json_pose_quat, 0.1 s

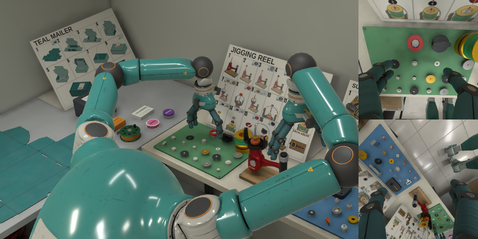R 482 -156 254, 1 0 -100, -90 43 0, 126, tips 0 -75 146, 12 74 147, -12 74 147. L 570 327 59, 0 0 -100, 11 -99 0, 104, tips 0 61 146, 12 -60 147, -12 -60 147. Base. Camera -536 -1011 1153, 51 69 -52, 77 -63 -8
{"right": {"position": [0.482, -0.156, 0.254], "rotation": [0.003, -0.534, 0.846, 0.000], "gripper": 0.126, "thumb": [0.000, -0.075, 0.146], "index": [0.012, 0.074, 0.147], "middle": [-0.012, 0.074, 0.147]}, "left": {"position": [0.570, 0.327, 0.059], "rotation": [0.000, -0.999, -0.054, 0.000], "gripper": 0.104, "thumb": [0.000, 0.061, 0.146], "index": [0.012, -0.060, 0.147], "middle": [-0.012, -0.060, 0.147]}, "base": [0.000, 0.000, 0.000]}

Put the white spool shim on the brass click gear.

{"left": {"position": [0.570, 0.325, 0.061], "gripper": 0.093, "thumb": [0.000, 0.053, 0.146], "index": [0.012, -0.052, 0.147], "middle": [-0.012, -0.053, 0.147]}}
